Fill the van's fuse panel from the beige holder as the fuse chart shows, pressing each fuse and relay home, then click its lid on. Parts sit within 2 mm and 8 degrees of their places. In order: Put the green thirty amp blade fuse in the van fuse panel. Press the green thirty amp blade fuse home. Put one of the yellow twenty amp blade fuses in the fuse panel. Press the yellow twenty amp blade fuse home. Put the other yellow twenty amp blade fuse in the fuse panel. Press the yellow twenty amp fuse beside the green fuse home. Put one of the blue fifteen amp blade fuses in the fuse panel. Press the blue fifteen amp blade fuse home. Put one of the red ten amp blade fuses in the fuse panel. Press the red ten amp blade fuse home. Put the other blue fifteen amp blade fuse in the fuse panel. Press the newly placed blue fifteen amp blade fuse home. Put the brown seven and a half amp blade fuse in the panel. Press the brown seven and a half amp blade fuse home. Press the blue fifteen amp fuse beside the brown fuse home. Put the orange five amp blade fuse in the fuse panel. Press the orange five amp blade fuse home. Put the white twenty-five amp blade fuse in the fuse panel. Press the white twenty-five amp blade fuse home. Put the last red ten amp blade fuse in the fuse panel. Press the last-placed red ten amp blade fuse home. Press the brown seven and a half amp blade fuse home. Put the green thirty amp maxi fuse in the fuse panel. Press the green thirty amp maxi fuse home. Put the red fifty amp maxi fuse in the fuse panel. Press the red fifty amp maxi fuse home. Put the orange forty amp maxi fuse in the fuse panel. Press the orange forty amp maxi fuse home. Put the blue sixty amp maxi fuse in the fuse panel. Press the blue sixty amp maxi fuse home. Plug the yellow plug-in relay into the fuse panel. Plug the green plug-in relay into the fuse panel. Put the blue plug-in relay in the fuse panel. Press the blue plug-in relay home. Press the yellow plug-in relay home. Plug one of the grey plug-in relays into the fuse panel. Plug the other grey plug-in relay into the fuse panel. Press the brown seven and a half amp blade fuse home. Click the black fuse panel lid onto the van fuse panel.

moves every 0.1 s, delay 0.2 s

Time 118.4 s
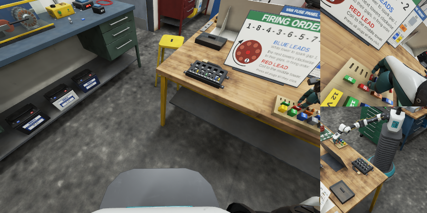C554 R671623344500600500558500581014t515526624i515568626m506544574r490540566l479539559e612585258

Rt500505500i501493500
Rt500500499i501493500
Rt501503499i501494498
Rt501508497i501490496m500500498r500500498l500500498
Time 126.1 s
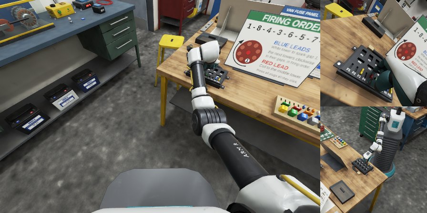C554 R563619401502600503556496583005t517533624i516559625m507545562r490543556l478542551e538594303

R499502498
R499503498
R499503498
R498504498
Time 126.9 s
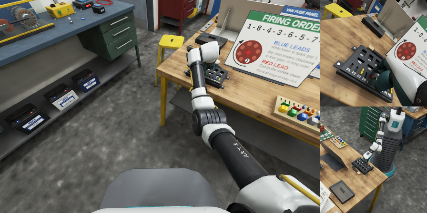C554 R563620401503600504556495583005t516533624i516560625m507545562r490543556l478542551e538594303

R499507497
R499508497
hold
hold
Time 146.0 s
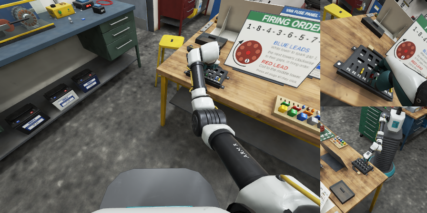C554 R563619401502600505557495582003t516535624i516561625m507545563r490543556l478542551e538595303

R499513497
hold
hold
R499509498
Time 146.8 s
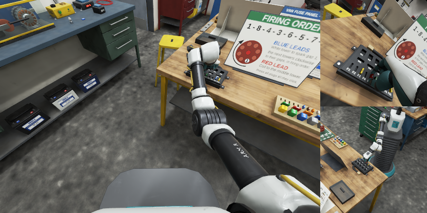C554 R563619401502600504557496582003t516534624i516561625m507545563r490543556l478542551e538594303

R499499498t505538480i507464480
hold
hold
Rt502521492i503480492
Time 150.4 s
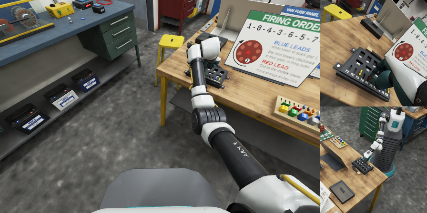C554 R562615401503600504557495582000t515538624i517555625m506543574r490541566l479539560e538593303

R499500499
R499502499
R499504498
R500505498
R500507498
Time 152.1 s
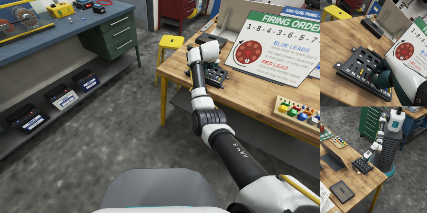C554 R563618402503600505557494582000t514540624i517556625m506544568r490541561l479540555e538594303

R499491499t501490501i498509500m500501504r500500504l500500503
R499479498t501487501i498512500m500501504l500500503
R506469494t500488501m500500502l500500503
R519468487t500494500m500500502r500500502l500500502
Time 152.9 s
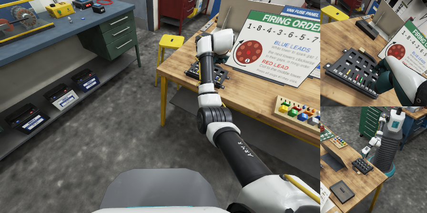C554 R575605394503600504557495582015t515526624i515567625m507544573r490540565l479540559e546594302

R549491473
R549493472
R550494471499501501500
R550496472
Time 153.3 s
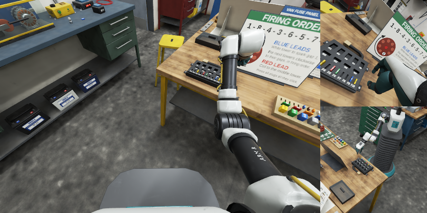C554 R592602385502600504557496582015t515526624i515567625m507544574r490540565l479540559e557597299

R550496472
R549498472499500500500
R550499472
R550500472499500501500
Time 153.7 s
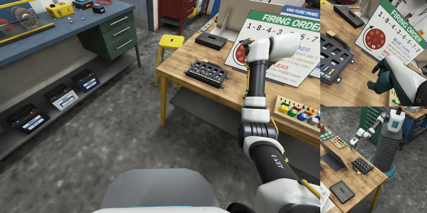C554 R615601373501600502557497582015t515526624i515567625m507544574r490540565l479540559e581598288

R550500472
R549501472
R549503472499501500500
R550504472
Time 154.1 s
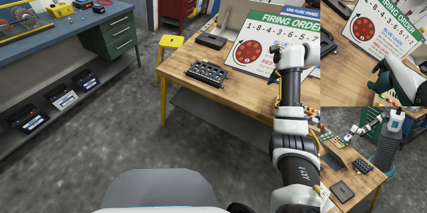C554 R635602362500600501557499582015t515526624i515567625m507544574r490540565l479540559e598593275

R549505473
R549506472
R547507473500500500500
R543508475
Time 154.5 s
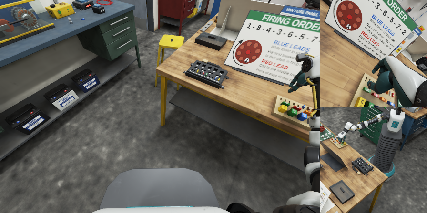C554 R653605353500600500558500582015t515526624i515567625m507544574r490540565l479540559e608587265

R536510479
R529510483500501500500
R521510487
R513509491
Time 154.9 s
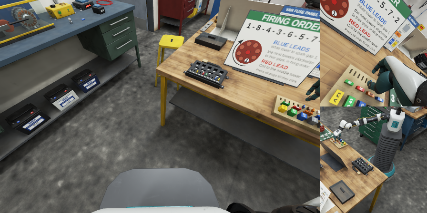C554 R671610344499600500558501581015t515526624i515567625m507544574r490540565l479540559e615579257

R506507494
R501502497
hold
hold
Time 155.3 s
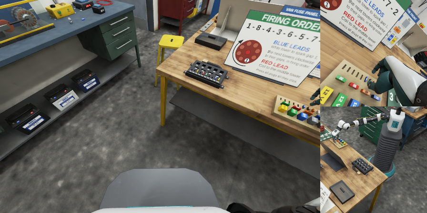C554 R675613341499600500559500581015t515526624i515567625m507544574r490540565l479540559e615579257

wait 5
R498506498500499500500
R498515498500499499500
R498520498
R498517499
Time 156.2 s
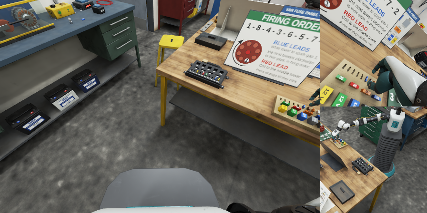C554 R675616341500600500558500582015t515526624i515567625m507544574r490540565l479540559e615580256

R498513499
R498509498
R499503498
hold
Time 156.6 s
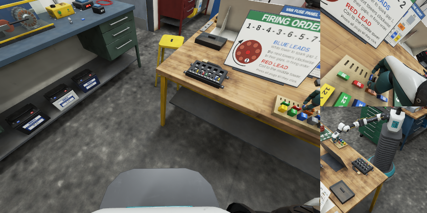C554 R675622341500600500558500582015t515526624i515567625m507544574r490540565l479540559e614582256

Rt500501500
Rt500506499i500496499m500500499
Rt500511498i501491498m500500497r500500497l500500497
Rt501512497i502489497
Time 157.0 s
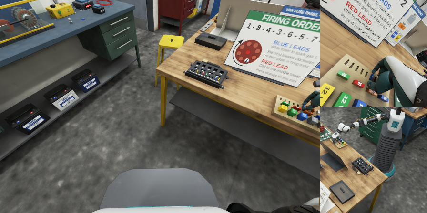C554 R675623341500600500558500582013t515527624i515567625m507544574r490540565l479540559e614583256

Rt501509498m500500497l501500497
Ri501492498m500500497r500500497l501501498
Rm500500497l501501498
Rt501508498m500500497r499500497l500500498
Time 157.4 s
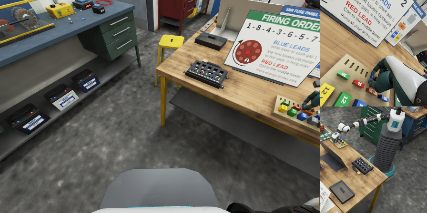C554 R675623341500600500558500582005t515532623i516562624m507544570r491540562l479540556e613583256

Rt501509498i501491498m500500497r499500497l500500498
R499497498m500500497l500500498
R499495498
R498493499t501510497i501490497m500500497r500501498l500501498
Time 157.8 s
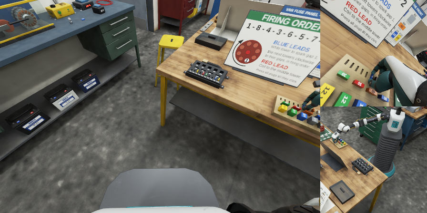C554 R675623341500600500558500582005t515532624i516562624m507544566r490540558l479540553e614583256

R498491499
R498489499
R499488498m500501499r500502499
R499485498
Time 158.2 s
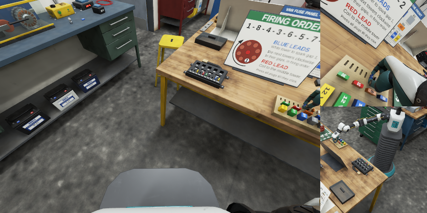C554 R675620341500600500558500582005t515533624i515562624m507544563r490541557l478541551e614582256

R498481498
R492476502
R482474507
R469475515
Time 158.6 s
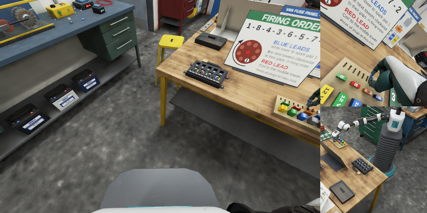C554 R674614342500600500558500582006t515533624i515562624m507545563r490543556l478541551e615579256

R458480521
R451484525
R447487527
R447489527
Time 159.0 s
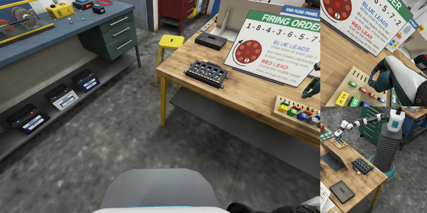C554 R662607348501600500558500582006t515533624i515562624m507545563r490543556l478541551e614581258

R448491527501499500500
R448492527
R447493527
R447494527
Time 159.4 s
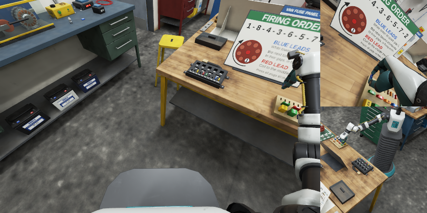C554 R642603359501600501557499582006t515533624i515562624m507545563r490543556l478541551e604590269

R447495527
R447495527
R447496527501500499500
R447497527
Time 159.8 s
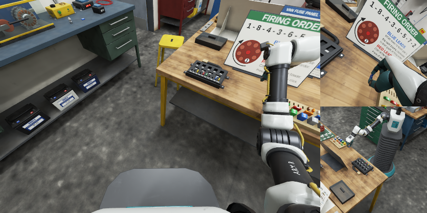C554 R618601372501600501557499582006t515533624i515562624m507545563r490543556l478541551e583596287

R446498527
R447499527500499500500
R447500527
R448501527501499499500
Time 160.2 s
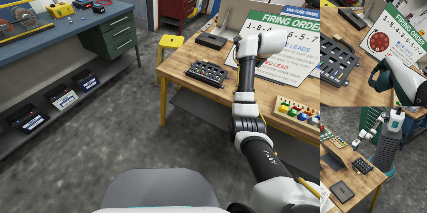C554 R600601382501600502557498582006t515533624i515562624m507545563r490543556l478541551e569597295

R448501527
R448503526
R447504526
R450506525
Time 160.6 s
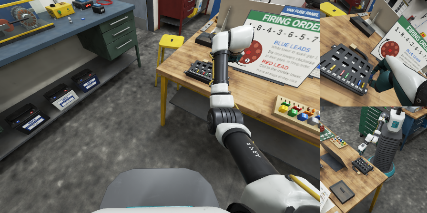C554 R577602394502600502556497583006t515533624i515562624m507545563r490543556l478541551e547592304

R453506524501500500500
R459508521
R466508517
R475509512
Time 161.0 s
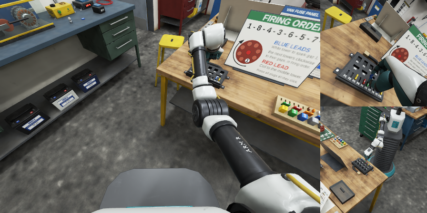C554 R560605403502600502556497583006t515533624i515562624m507545563r490543556l478541551e538586307

R484508507
R491507503
hold
hold
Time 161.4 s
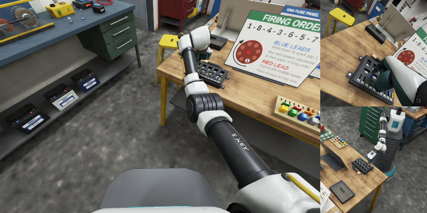C554 R551609408502600502556497583006t515533624i515562624m507545563r490543556l478541551e532581308

hold
hold
R499498499
R500498499
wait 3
R495501502t501517494i503482494m500500501
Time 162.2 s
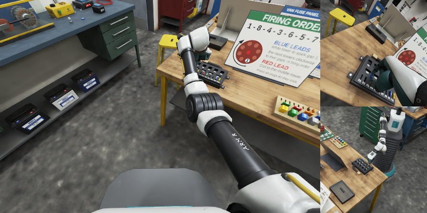C554 R551610408502600503556497583006t515533624i515562624m507545563r490543556l478541551e532581308

R491505505t502524491i504476490
R489508506t502525490i504475489
R491510504t503525490
R494509502t506524490i499476489m500500499
R497509500t510523491i496477489
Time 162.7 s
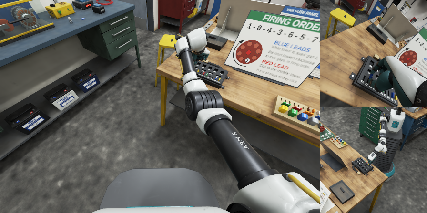C554 R548612410502600503556497583004t513534623i521560625m507545563r490543556l478541551e531579309

R499507499t513522491
R499505499t506515494i501487494
Rt504494504i498509505m499499512r500498510l501498509
R499499499t504495505i498508505
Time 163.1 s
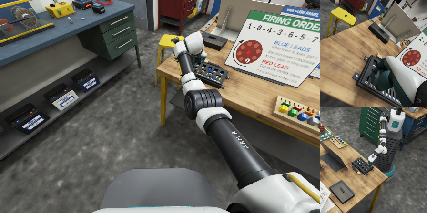C554 R547616411502600503556497583000t511544620i518549621m507545563r490543556l478541551e530578309

Rt504497503i497505503
Rt501502501i499498501l500500502
Rt500504500i500495500
Ri501495499
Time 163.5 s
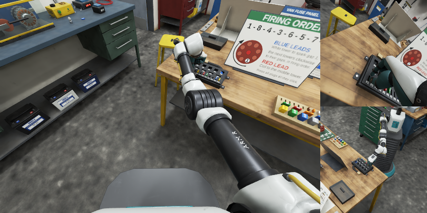C554 R547617411502600503556497583000t515540624i516556626m506544574r490541566l479539560e530578309

Rt501510497i502489496m500500499r500500499l500500499
R499496498t503520492i504479491m500500497r500500497l500500497
R499487498t502513495i502487495l501500497
R501478498t501507497i501493497m500500497
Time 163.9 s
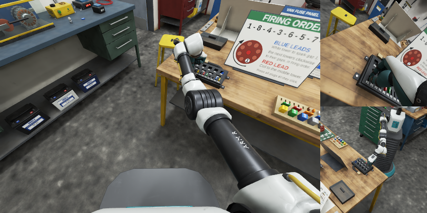C554 R547617411502600503556497583000t515542624i517552625m506544574r490541565l479539559e530578309

R513474496t501501498i500499499m500500499l501500500
R528477493t501490500i500510501m500500502r500500502l500500502
R541483491t501482500i499517501
R548488490499500501500i498516501r500500502
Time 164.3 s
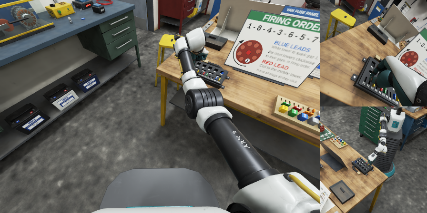C554 R549611411502600503556496583000t514542624i517553625m506544571r490541563l479539557e531577310

R551491489m500500501r500500502l500500501
R551491489499500501500m500500501
R549492489
R548493490499500500500
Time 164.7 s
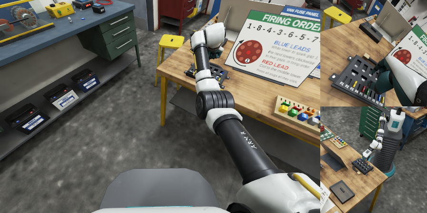C554 R567606408501600502556498583016t515525624i515569626m506544573r490541565l479539559e541580310

R544496491499500500500
R539499491t500501500
R530505493
R520511494
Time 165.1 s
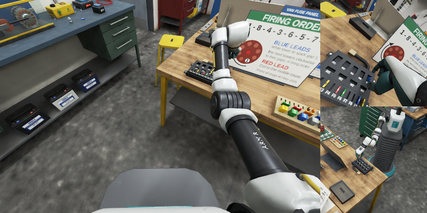C554 R589604404500600500556500583018t515524624i515570626m506544574r490541566l479539559e555579309

R510514496
R504512497
hold
R499500499
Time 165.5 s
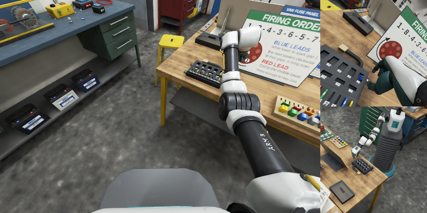C554 R596609402500600500556500583017t515525624i515570626m506544574r490541566l479539559e558581308

hold
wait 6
Rt500499501i500502500
Rt499491502i499511501
Rt499479502i499524501
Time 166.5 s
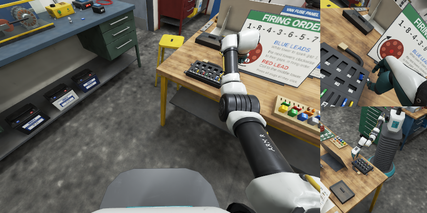C554 R597610402500600500556499583017t515525624i515570626m506544574r490541566l479539559e558581307

Rt500470499i500531497
Rt500472497i501525495
Rt501483497i501513496
hold
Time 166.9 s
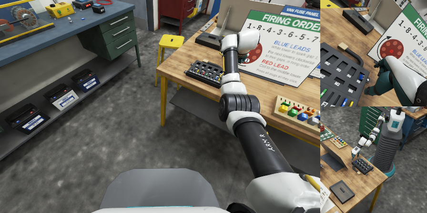C554 R597610402500600500556499583055t515500626i514597626m506544574r490541566l479539559e558581307

hold
Ri500503499
hold
Rt500502500i500499500
R498500499500499500500t500515501i500488501
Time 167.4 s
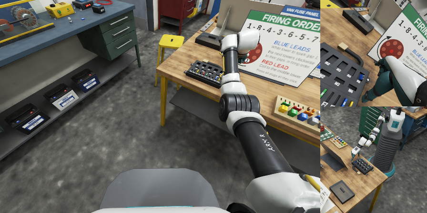C554 R597610402500600500556499583070t515488623i515604624m506544574r490541566l479539559e558581307

R497503500500496500500t500516500i500488501
R497506500499494500500t499514495i500490499
R498506501500493500500t500511488i500491489
R497506501500493500500t501511484i501488483
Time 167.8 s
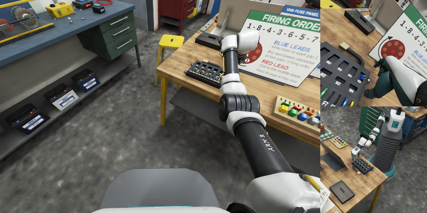C554 R596612403500600500553500585050t515503624i515592626m506544574r490541566l479539559e558581307

R497507501500493500500t501511487i501490484
R497508500500493500500t501513493i501490492
R498507501500493500500i501490498
R498506500500494500500t501504500i501495500
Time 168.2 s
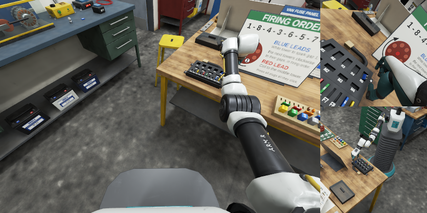C554 R595616404500600500544500590026t516519607i516576608m506544574r490541566l479539559e559582307

R498504500500495500500i501495500
R498502499500497500500t500499500
Ri500497500
Rt500503500
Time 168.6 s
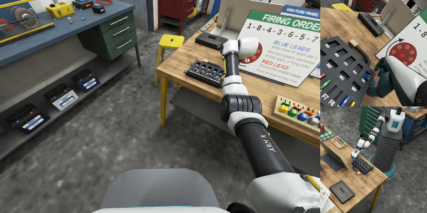C554 R595618404500600499538501593018t517524607i517569608m506544574r490541566l479539559e560581307

R499498499t500502499i500497499r500500499
Rt500507498i501492497m500500498r500500497l500500498
Rt500503499i500496499m500500499r500500499l500500499
Rt500501501i499502501m500500501r500500501l500500501
hold
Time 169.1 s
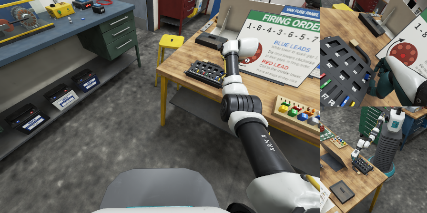C554 R595619404500600499537501593010t517528605i518563606m506544573r490541565l479539558e560581307

R499502498501499500500m500500501
R499506498501498500500t500499500i500501500
R500509498
R500507498500499500500
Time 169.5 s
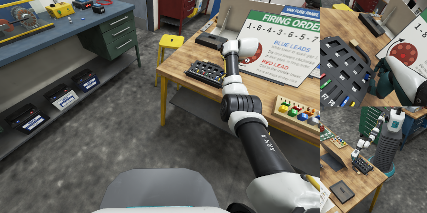C554 R595620404500600500537500593012t517528607i517566608m506544574r490541566l479539560e560582307

R499507498500499500500
R499505498
R499504499
R499502499
